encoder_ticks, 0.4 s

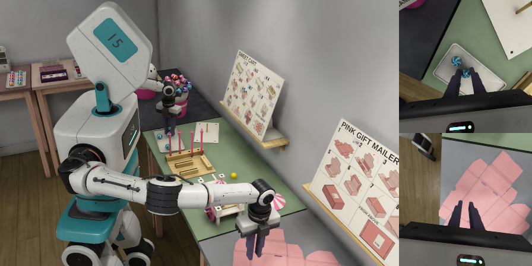R joints 103 27 -121 66 -68 72 -84, 583 -224 108, 0 0 -100, 89 45 0, 20. L joints 88 123 -109 104 86 -70 50, 160 617 30, 0 0 -100, 93 -38 0, 29. Torso joints 372. Base. Camera 481 -1050 1054, -8 85 -52, 99 10 1
3217,2353,673,2798,1270,2872,1089,20,3054,3444,804,3235,3022,1255,2619,29,372,0,0,2048

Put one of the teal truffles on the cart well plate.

3217,2353,673,2798,1270,2872,1089,20,3048,3452,832,3244,3029,1234,2617,28,372,0,0,2048
